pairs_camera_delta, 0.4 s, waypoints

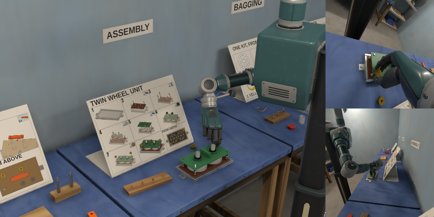R 207 132 1788, -2 90 44, 15 44 -89, 19, tips 15 29 125, 24 63 126, 6 63 126, -10 40 66, -21 39 60. Base. Camera 980, 1 -89 -45

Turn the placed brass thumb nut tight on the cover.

position x=+2 y=-1 z=+0 rotation rx=-0.2 ry=+26.1 rz=+12.8 grip=-15 thumb thumb_x=+1 thumb_y=+11 thumb_z=-3 index index_x=-1 index_y=-4 index_z=-2 middle middle_x=+0 middle_y=-3 middle_z=-2 ring ring_x=+0 ring_y=+0 ring_z=-4 little little_x=+0 little_y=+0 little_z=-3 | base forward=+0 left=+0 turn_left=+0.0
